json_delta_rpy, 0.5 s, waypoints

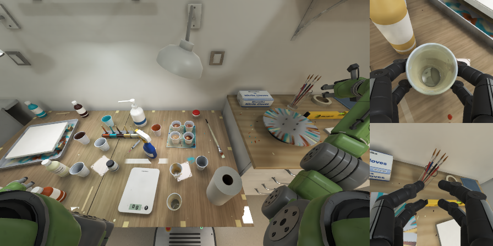R 625 -702 422, 79 -36 -50, -10 -88 47, 22, tips 18 -19 146, 18 19 146, -18 19 146, -18 -19 146. L 281 855 47, 36 61 -71, 86 -50 1, 46, tips 19 31 146, 18 -31 146, -18 -28 146, -18 29 146. Base. Head 0 48. Camera 111 -1 748, 67 0 -74, 0 -100 0

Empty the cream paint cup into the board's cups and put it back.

{"right": {"position": {"x": -0.1, "y": 0.4, "z": 0.3}, "rotation": {"roll": 0.6, "pitch": 0.3, "yaw": 0.2}, "thumb": {"thumb_x": 0.0, "thumb_y": 0.2, "thumb_z": -0.1}, "index": {"index_x": 0.0, "index_y": -0.5, "index_z": -0.3}, "middle": {"middle_x": 0.0, "middle_y": 0.4, "middle_z": 0.0}, "ring": {"ring_x": 0.0, "ring_y": -0.1, "ring_z": 0.0}}, "left": {"position": {"x": 0.0, "y": -0.4, "z": -2.2}, "rotation": {"roll": -0.2, "pitch": 0.0, "yaw": 0.0}, "grip": 0.25, "thumb": {"thumb_x": 0.0, "thumb_y": -4.3, "thumb_z": -0.8}, "index": {"index_x": 0.0, "index_y": 6.7, "index_z": -1.2}, "middle": {"middle_x": 0.0, "middle_y": 6.1, "middle_z": -1.2}, "ring": {"ring_x": 0.0, "ring_y": -6.2, "ring_z": -1.2}}, "base": {"forward": -0.5, "left": 0.6, "turn_left": 0.0}}
